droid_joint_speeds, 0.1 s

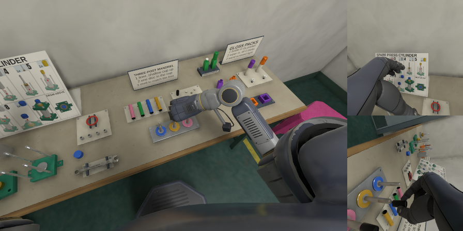R joints 79 33 -87 120 70 -76 -88, 399 -101 135, 58 19 -80, -27 96 3, 3, tips 15 34 125, 16 60 126, 6 44 65, -10 42 57, -22 41 52. L joints 91 81 -32 133 80 -99 74, 365 323 407, 45 -25 -86, -76 -61 -22, 96, tips 15 12 123, 21 -106 124, 4 -106 125, -13 -107 122, -28 -104 102. Torso joints 590. Base. Head -14 59. Camera 97 -16 636, 50 -13 -86, -25 -97 0

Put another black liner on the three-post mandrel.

[0.00, -0.03, -0.04, 0.00, -0.05, 0.02, 0.01, 1.00, 0.000, 0.000, 0.000, 0.000, 0.000, 0.000, 0.000, 0.000, 0.000, 0.000, 0.000, 0.000, 0.000, 0.000, 0.000, 0.00, 0.00, -0.01, 0.00, -0.01, 0.00, 0.00, 0.00, 0.000, 0.000, 0.000, 0.000, 0.000, 0.000, 0.000, 0.000, 0.000, 0.000, 0.000, 0.000, 0.000, 0.000, 0.000, 0.000, 0.000, 0.000, 0.00, 0.00, 0.00]
